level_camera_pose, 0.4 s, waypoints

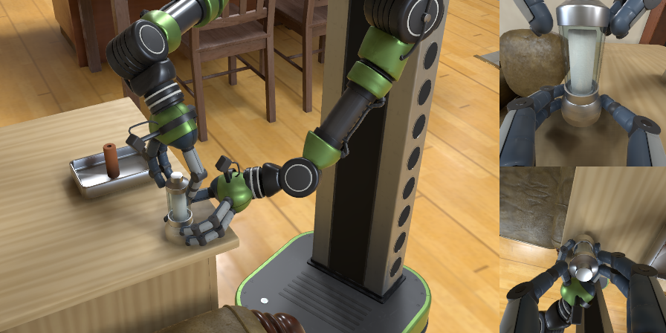R -128 635 872, -1 100 0, -75 -1 66, 43, tips 0 -31 145, 12 29 147, -12 30 147. L -129 730 876, -79 23 -56, -57 7 82, 47, tips 0 32 145, 12 -30 146, -12 -35 145. Base. Camera 751, 0 57 82, 100 1 0
R468659468499600500425499566043t500500500i500500500m500500500 L468683469421523444443507582047t500500500i500500500m500500500 B500500500

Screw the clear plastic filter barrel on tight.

R468659468500600500409500540021t500507499i500494499m500493499 L468683469421523444443507582032t500467488i500527491m500529492
